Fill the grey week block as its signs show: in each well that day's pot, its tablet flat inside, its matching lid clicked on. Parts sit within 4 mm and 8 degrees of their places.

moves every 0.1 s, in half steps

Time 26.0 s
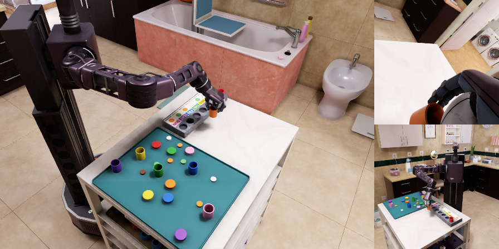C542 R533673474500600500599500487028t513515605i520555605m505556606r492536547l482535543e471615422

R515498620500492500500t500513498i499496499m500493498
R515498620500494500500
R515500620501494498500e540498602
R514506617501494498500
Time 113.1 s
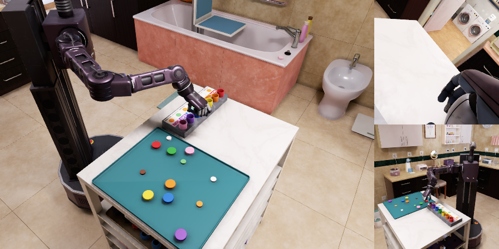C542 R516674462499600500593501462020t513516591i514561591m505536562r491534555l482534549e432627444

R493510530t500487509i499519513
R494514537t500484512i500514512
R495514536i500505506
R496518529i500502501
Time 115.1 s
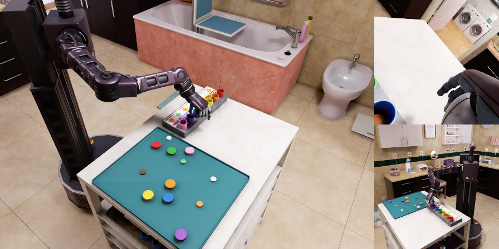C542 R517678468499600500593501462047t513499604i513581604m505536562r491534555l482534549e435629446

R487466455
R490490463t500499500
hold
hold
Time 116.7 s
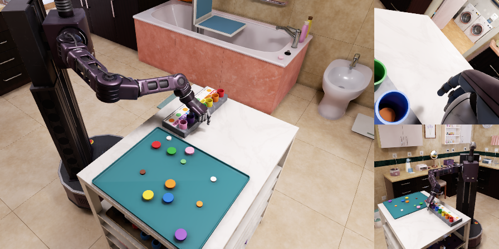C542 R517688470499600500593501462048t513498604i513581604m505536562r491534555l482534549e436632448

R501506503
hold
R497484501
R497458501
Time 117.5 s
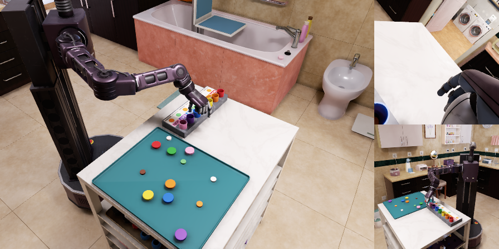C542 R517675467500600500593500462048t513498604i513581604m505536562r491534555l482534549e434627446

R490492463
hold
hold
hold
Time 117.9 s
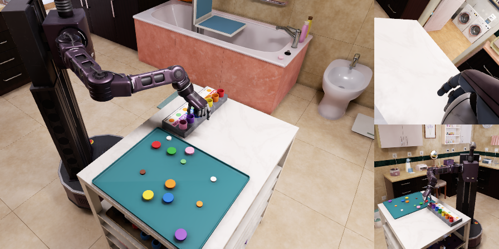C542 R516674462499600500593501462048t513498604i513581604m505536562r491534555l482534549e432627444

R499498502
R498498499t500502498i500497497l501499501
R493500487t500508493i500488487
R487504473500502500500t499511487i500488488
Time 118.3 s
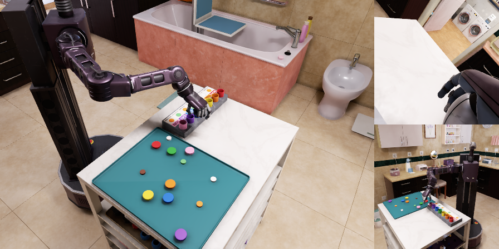C542 R516674460499600500593501462037t513504600i513571596m505536562r491534555l482533550e431627443

R479508453t500510488i501490491
R475510435500504500500t500509493i501493498
R469512421498504499500
R464512412498506499500t500505499
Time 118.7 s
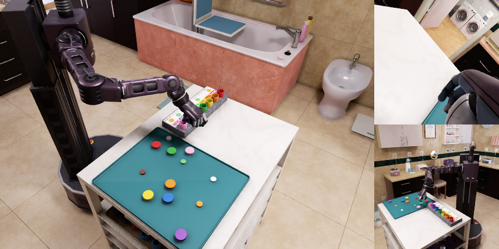C542 R511677447500600500592500460022t513514591i514563592m505536562r491534555l482533550e425627439

R463514406500506500500
R463518406500506500500t500501500i500497499m500500499
R465526410500506500500t501501500i500499500m500501500
R468538418498506499500t500499500i500498499m500500499
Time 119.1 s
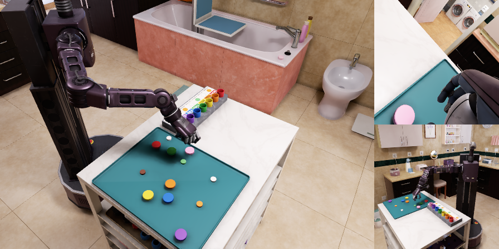C542 R504681429499600500590501456019t514516590i514561591m505537562r491534555l482533550e417627435

R476550438t500503499i500496499m500500498r500500498l500500498
R482556461498504499500t500501500i500501500m500500501r500499500l500500501
R491548482m500500501r500500501l500500501
R497534494r500500501l500500501
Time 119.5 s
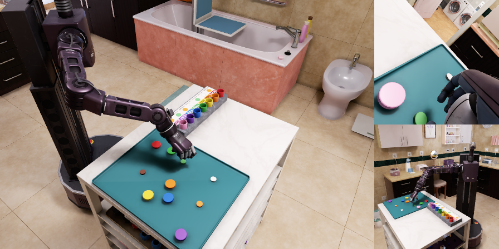C542 R501691421500600500589500454018t514517590i514561591m505537562r492534555l482533550e415629434

R500518500
hold
R498500504
hold
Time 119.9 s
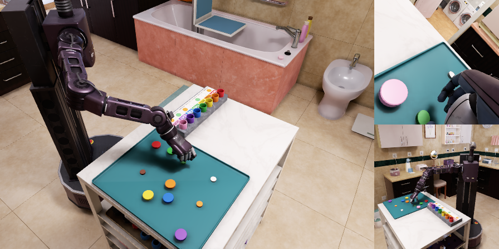C542 R501693421500600499589500454019t514517590i514561591m505537562r492534556l482533550e415630435

hold
R499516502
R499534502
R498540504
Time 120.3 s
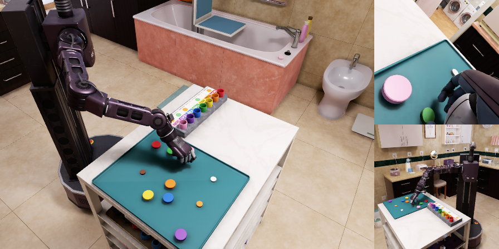C542 R501697421500600499589500454019t514517590i514561591m505537562r492534556l482533550e416630435

R499532502
R499516502
hold
hold
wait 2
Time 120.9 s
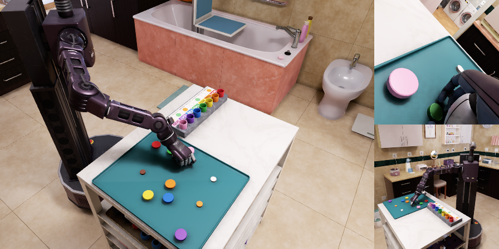C542 R501700421500600499589500454019t514517590i514561591m505537562r492534556l482533550e417632436

Rt501505500i501495500
hold
Ri500495500
Ri500495500
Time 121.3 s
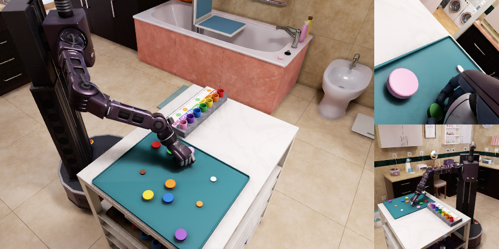C542 R501700421500600499589500454011t514522590i514556591m505537562r492534556l482533550e417632436

Rt500501500i500495500
Rt500502500i501495500
Rt500499500i500499500
Rt500502499i500498499m500500499r500500499l500500499
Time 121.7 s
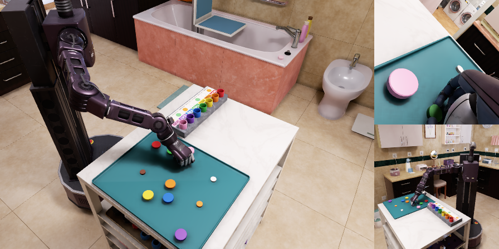C542 R501700421500600499589500454010t514522591i515553592m505537562r492534555l482533550e417632436

R499496502m500500497r500500497l500500498
R499484502t501504499i501496499l501500498
R500466504i501495498m500500497l501500498
R503442513t500504499m500500497r500500498l501500498
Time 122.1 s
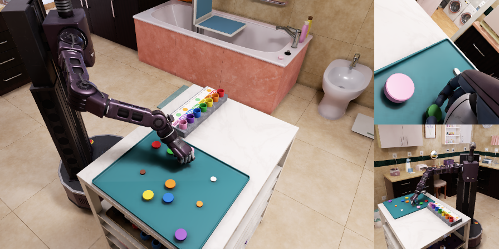C542 R502696421500600499589500454008t515523591i515552592m505537559r492534553l482533548e417631435

R506428523500498500500r500500498l500500498
R515426550t499503498i500497499m500500498
R524436575502496501500t500503498r500501499l500501499
R534454596e534492513
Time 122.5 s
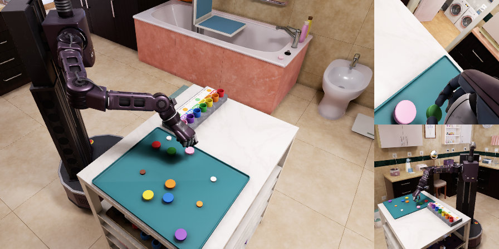C542 R505683432500600500590500456008t514524591i515553592m505537556r492534551l482534546e416628435

R537476602m500500501e542494519
R540490606500498500500e550498526
R539496608500496500500
R538498610500496500500
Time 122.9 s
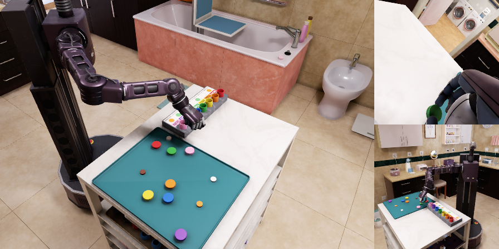C542 R512681452500600500590500457008t515524591i515553592m505537557r492534551l482534546e426628440

R538498610500496500500
R538498610
R538498610500496500500
R536500609
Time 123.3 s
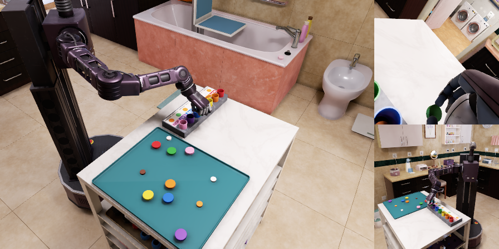C542 R520681474500600500591500459008t515524591i515553592m505537557r492534551l482534546e437629449

R537498607
R537498607501498498500
R535500606501496498500
R530506594
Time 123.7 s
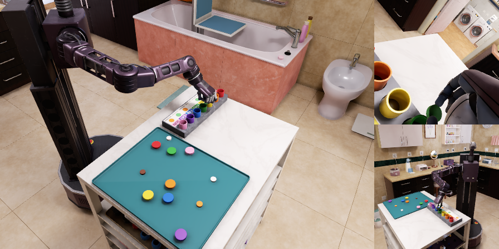C542 R527681494500600501592500461008t515524591i515553592m505537557r492534551l482534546e448631461

R525510578
R515520548500498500500
R506524523
R499518506
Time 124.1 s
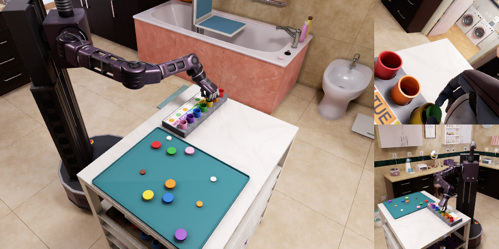C542 R530685503500600501592501462008t515524591i515553592m505537557r492534551l482534546e454633470

hold
hold
hold
R500498500
R499498497
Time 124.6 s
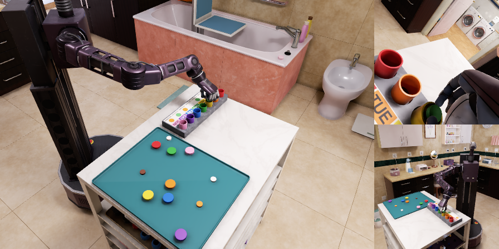C542 R530685502500600501592500462008t515524591i515553592m505537557r492534551l482534546e454633470

hold
hold
R499498502
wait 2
R497496501t500501499i500498499
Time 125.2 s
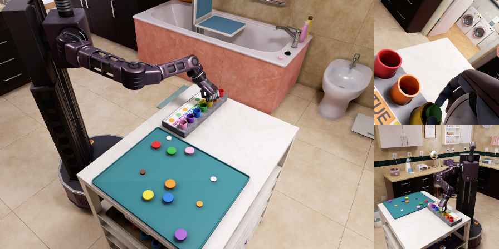C542 R530685502500600501592500462008t515524591i515553592m505537557r492534551l482534546e454633470

Rt499500500i500499500
R497496501t500498500i500502500
R499494502t500495500i500505500
R499478502t500492500i499510499m500500501r500500501l500500501
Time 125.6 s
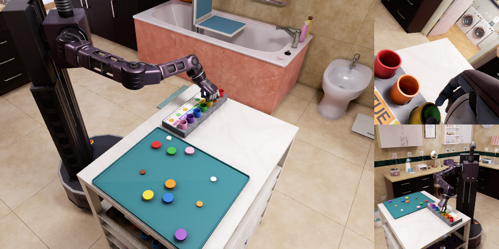C542 R530685502500600501592500462011t514521591i515555592m505537557r492534551l482534546e454633470

R502458496t499495500i499507500m500500503r500500502
R512442477i499504500m500500504r500500503l500500501
R525442456l500500501
R532460447t500501500m500500502l500500501
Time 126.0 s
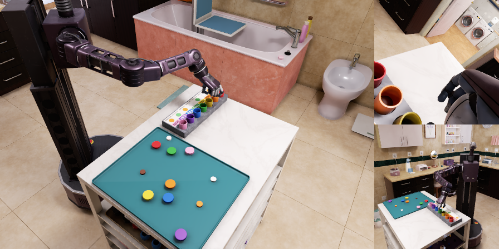C542 R533676498500600501592500462020t513516591i514562592m505537561r492534553l482534547e454629469

R533482449r500500502l500500501
R521496468498500499500m500500501l500500501
Rl500500501
Rl501499502
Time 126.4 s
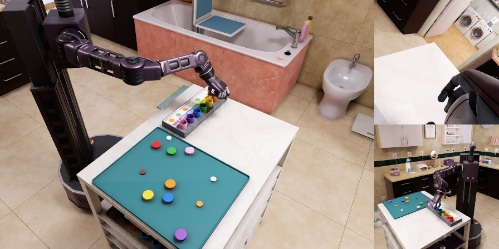C542 R538674491500600500592500462019t514517591i514562592m505537562r492534555l482534548e454628470

hold
hold
R484500492
R469502482500502500500
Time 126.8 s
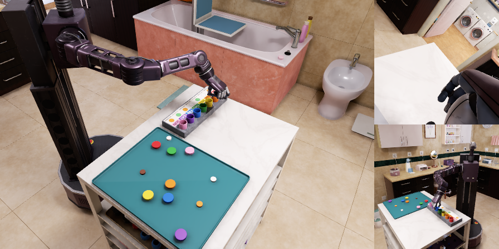C542 R537674490500600500592500462019t514517591i514562592m505537562r492534555l482533550e454628469

R446504465
R430506453500502500500
R416510441500504500500
R405512435
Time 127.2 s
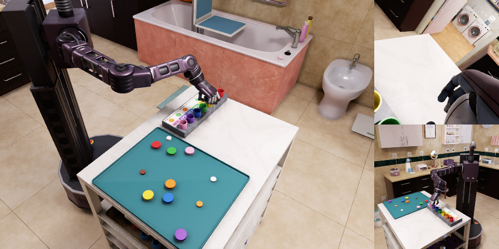C542 R525675481500600500592500460019t514517591i514562592m505537562r492534555l482533550e444628456

R402512433500504500500
R400510433500504500500
R400512433499504502500
R400512433501504503500
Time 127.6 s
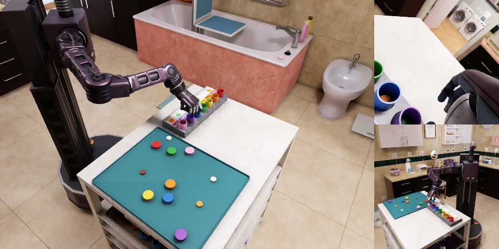C542 R506678468501600500591499458019t514517591i514562592m505537562r492534555l482533550e427628441

R403520434501504503500
R409532437500504500500
R428546452500504500500
R452556466500504500500
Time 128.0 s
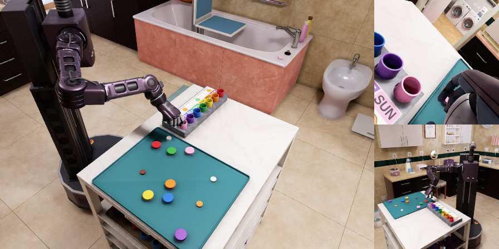C542 R489684455501600500589499455019t514517591i514562592m505537562r492534555l482533550e409627432

R475554483
R490542493
R497522501
hold
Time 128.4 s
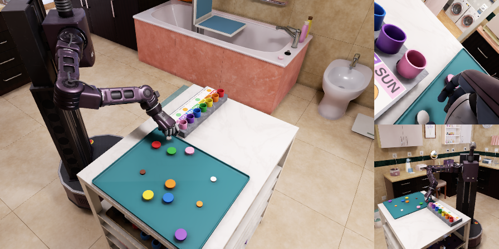C542 R486692453500600500589500454019t514517591i514562592m505537562r492534555l482533550e408627432

R499500502
hold
hold
R499518502
R501536503
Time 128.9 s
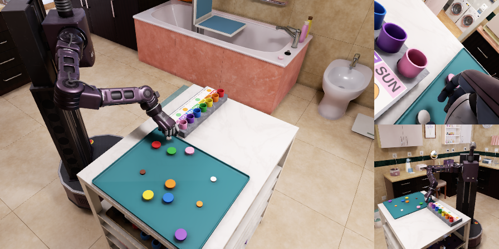C542 R486693453500600500589500454019t514517591i514562592m505537562r492534555l482533550e408628432

R501540503
R499532502
R499516502
R499506502
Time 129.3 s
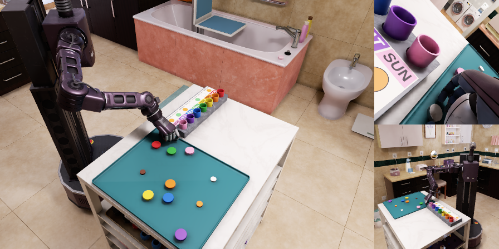C542 R486700453500600500589500454019t514517591i514562592m505537562r492534555l482533550e410629433

hold
hold
Rt501505500i501495500
hold
Ri501495500
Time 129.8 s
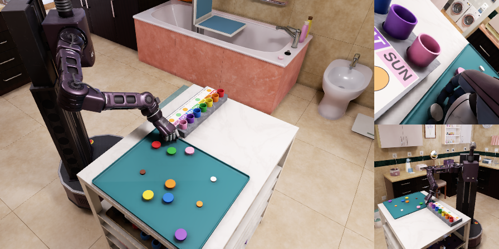C542 R486700453500600500589500454014t514521591i514558592m505537562r492534555l482533550e410629433

Ri500495500
Ri500495500
Rt500502500i501495500
Rt500501500i500499500
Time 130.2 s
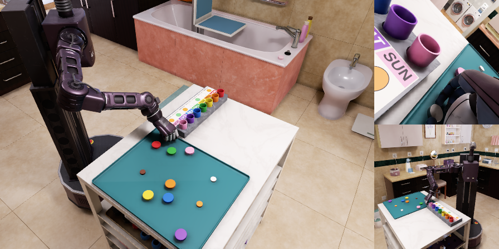C542 R486700453500600500589500454010t515522591i515553592m505537562r492534555l482533550e410629433

Rt500501498i501498498m500500499
Rt500502498i500497498m500500497r500500497l500500498
Rt500504498i500495498
R499490502m500500497l500500498
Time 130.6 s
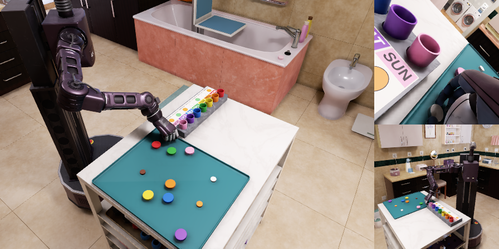C542 R486700453500600500589500454009t515523590i515553591m505537560r492534553l482533548e410629433

R499474502t500503499m500500497r500500498l500500498
R503452506r500500498
R511434514i501495498m500500497r500500498l500500498
R527426530499498502500t500501499i501497499r500501498l500501498
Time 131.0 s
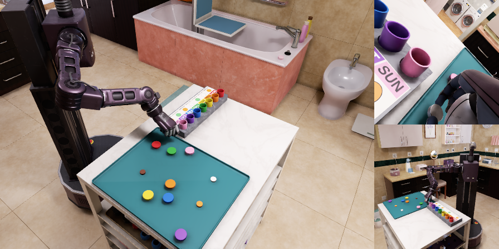C542 R487692454501600500589499454008t515524590i515553592m505537556r492534551l482533546e409628432

R546430551499496502500m500500499l500501499
R564446571499494502500m500500501r500501500e572500526
R573468581500494500500l500500501e586498538
R579482583500496500500e591500547
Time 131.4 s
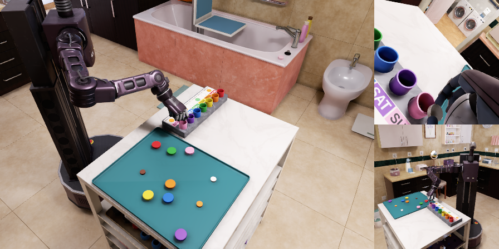C542 R497682466500600500590500457008t515524590i515553592m505537556r492535550l482534545e421627437

R578494585500496500500
R579498586500496500500
R578500588501496498500
R573502581501496498500
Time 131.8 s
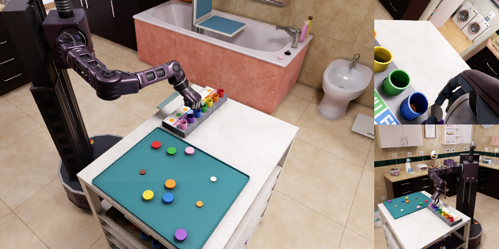C542 R513681482499600500591501459008t515524590i515553592m505537556r492535550l482534546e438629449

R563508571t500502499i500496498
R544516550498496499500
R524524528t500503499i500495498m500500499r500500499l500500499
R506520510i501495498
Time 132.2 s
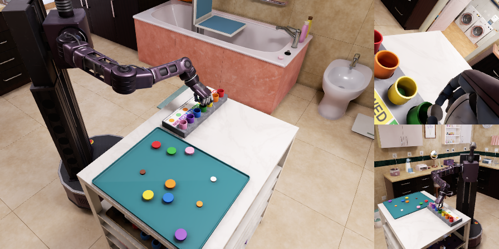C542 R523684493499600499592501462008t515524591i515553592m505537556r492535550l482534546e447631460

R499512502501500498500t500502499
R497502501t500501499i500497499
Rm500500501
Rr500500501l501500501
